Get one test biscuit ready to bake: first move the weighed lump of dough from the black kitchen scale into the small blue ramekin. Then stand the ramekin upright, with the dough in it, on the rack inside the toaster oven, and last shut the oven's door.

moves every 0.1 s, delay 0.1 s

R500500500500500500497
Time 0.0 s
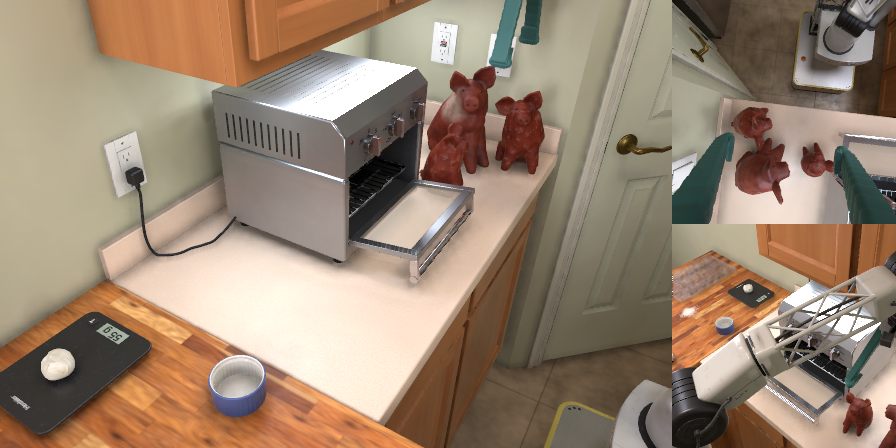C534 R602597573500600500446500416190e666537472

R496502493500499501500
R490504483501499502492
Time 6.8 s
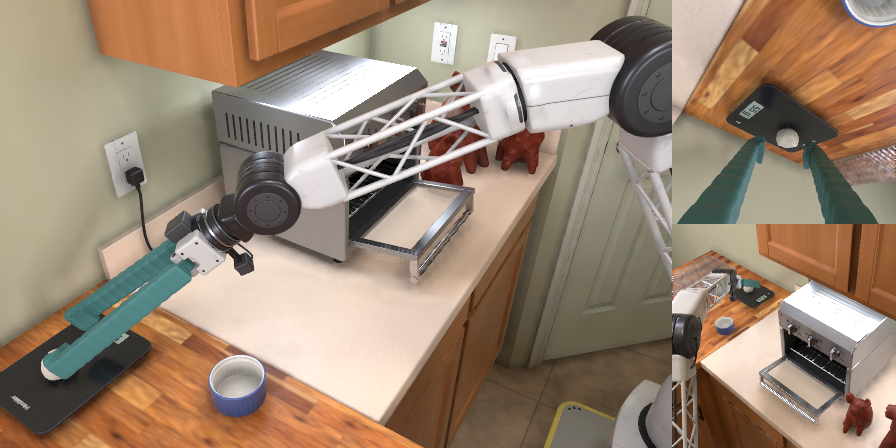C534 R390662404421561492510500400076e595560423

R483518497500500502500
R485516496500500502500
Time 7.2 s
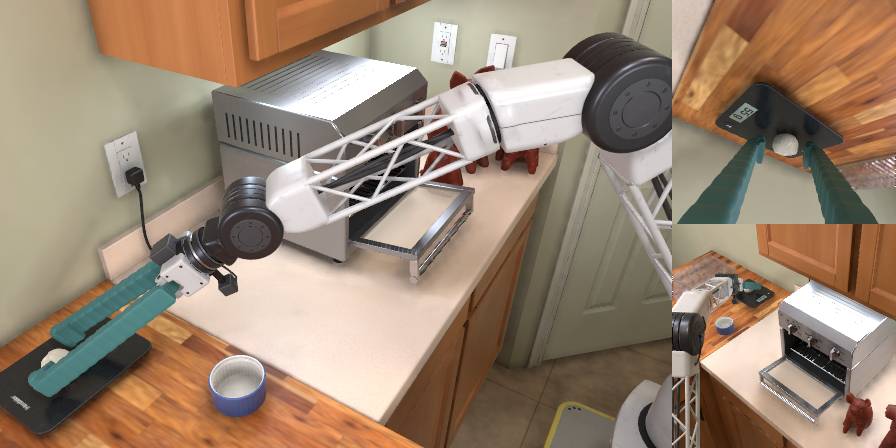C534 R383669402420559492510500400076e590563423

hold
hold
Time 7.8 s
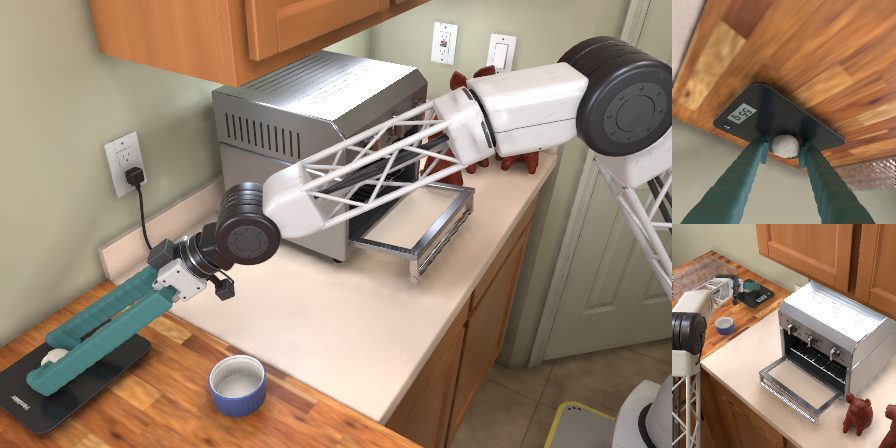C534 R382670402420559492510501400055e588565422

hold
hold
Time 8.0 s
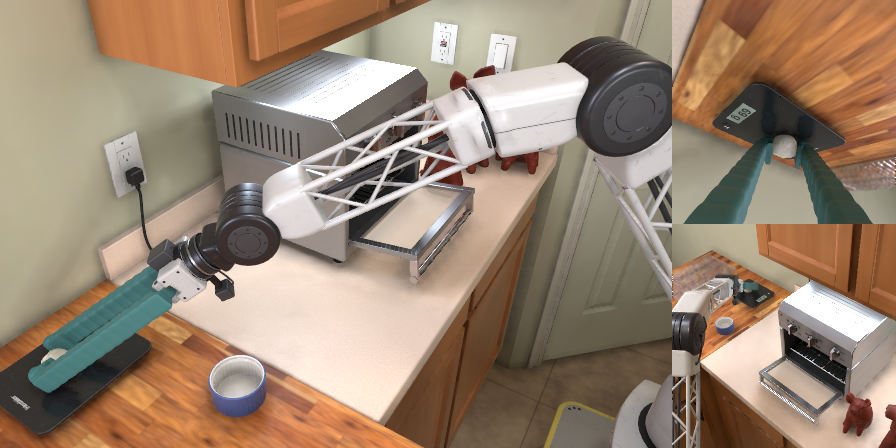C534 R382670402420559492510501400039e588565422

hold
R500500500500500500497
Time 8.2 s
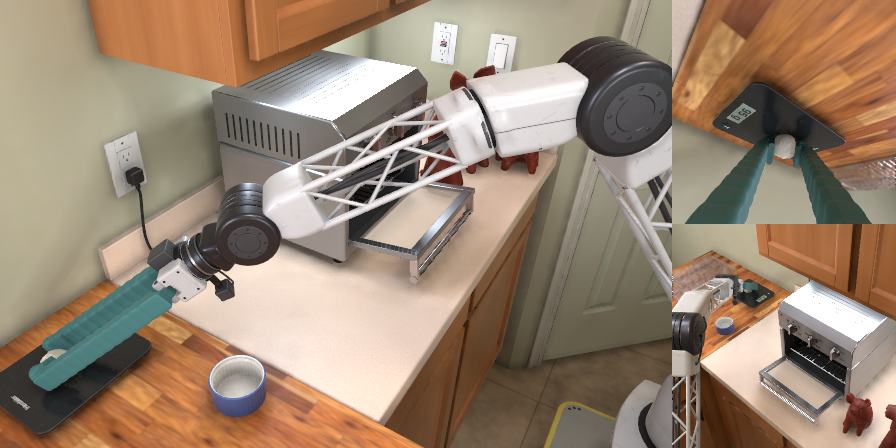C534 R382670402420559492510501400036e588565422

hold
R500500500500500500496
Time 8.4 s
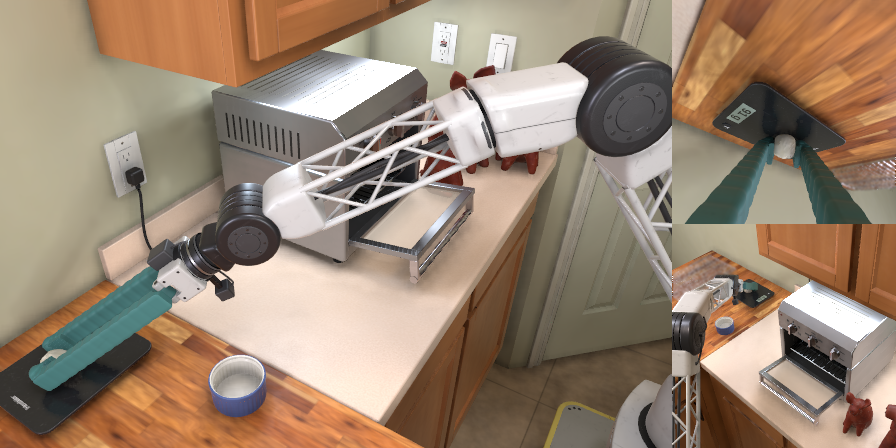C534 R382670402420559492510501400036e588565422

R501499501500500501509
hold
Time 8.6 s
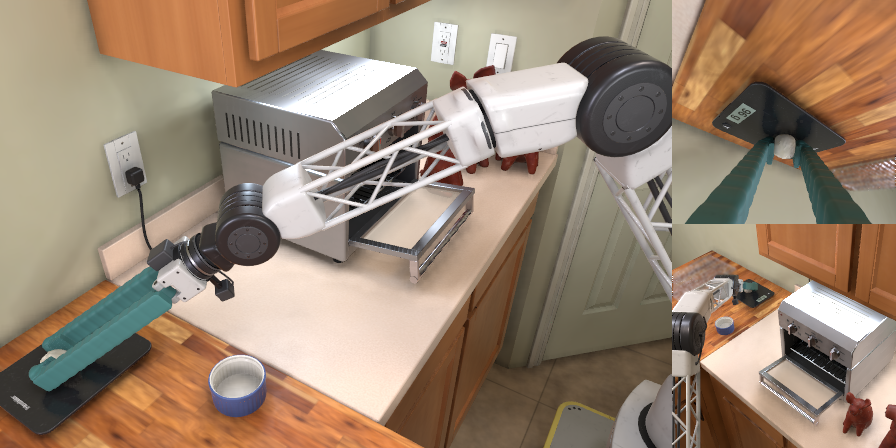C534 R382670402420559492510501400036e588565422

hold
hold
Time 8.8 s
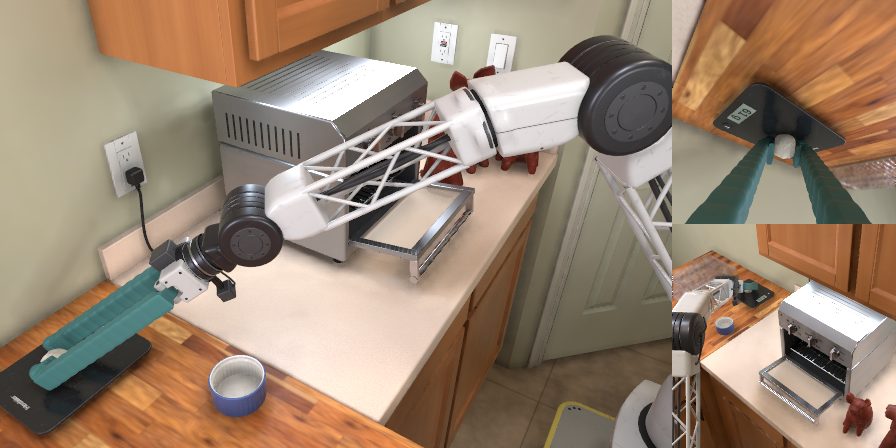C534 R383670402419558492510501400036e588564422

R500500500
hold
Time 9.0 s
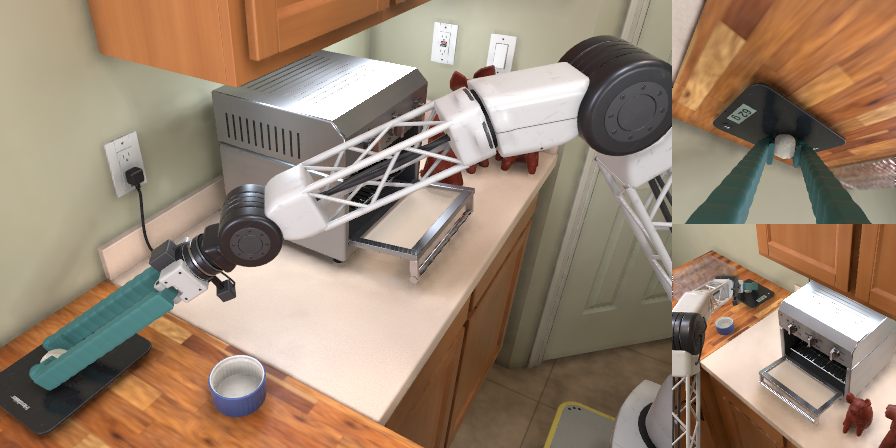C534 R383670402419558492510501400036e588564422

R500499500
R503492500
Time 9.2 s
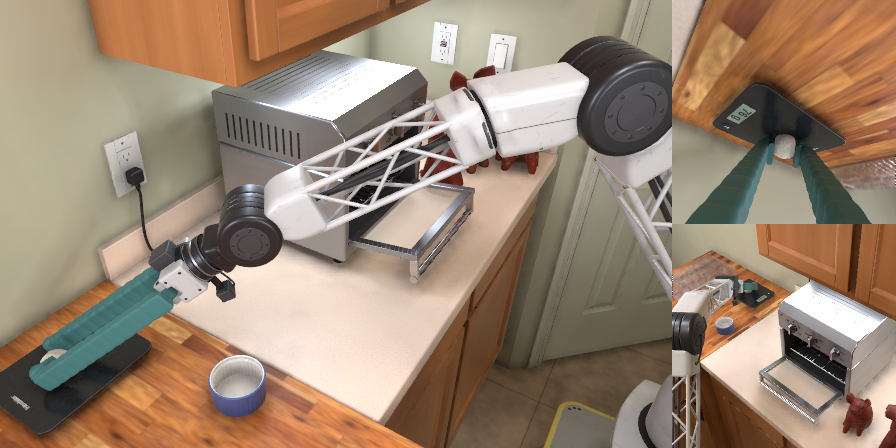C534 R382670402419558492510501400036e588564422

R506484501
R510477501
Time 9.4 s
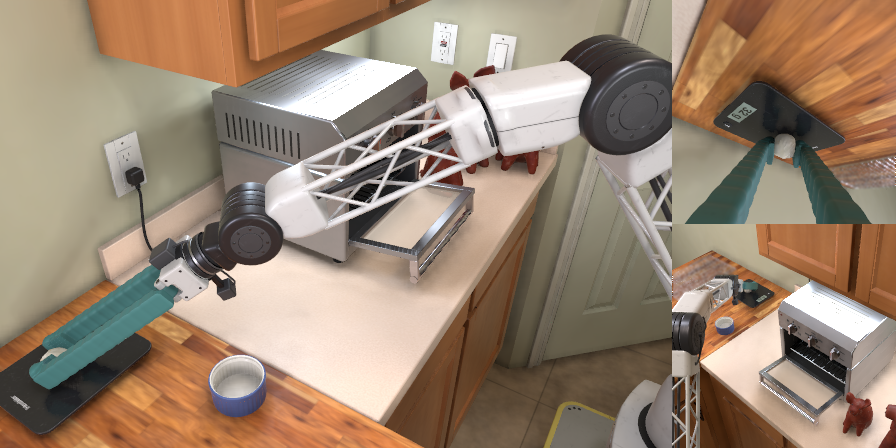C534 R383668402419558492510501400036e589564422

R510475501499500499490
R509477501
